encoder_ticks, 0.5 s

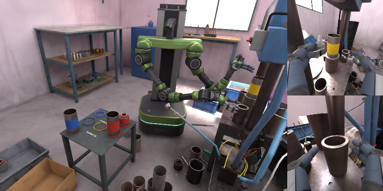R joints -54 41 74 51 -43 49, 544 474 582, 70 71 -10, 71 -70 0, 85, tips 0 -52 145, 12 51 146, -12 51 146. L joints 96 36 125 128 -105 78, 265 570 765, 99 10 -7, 10 -99 0, 110, tips 0 64 145, 12 -63 147, -12 -63 147. Torso joints 10. Base. Camera 1541 -83 1119, -89 -7 -45, -10 99 4
1439,2520,2884,2632,1561,2602,85,0,-52,145,12,51,146,-12,51,146,3146,2457,3472,3509,852,2936,110,0,64,145,12,-63,147,-12,-63,147,10,0,0,2048

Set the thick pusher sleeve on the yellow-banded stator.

1439,2536,2849,2650,1573,2578,76,0,-46,145,12,46,146,-12,45,146,3146,2458,3472,3509,852,2937,110,0,64,145,12,-63,147,-12,-63,147,10,0,0,2048
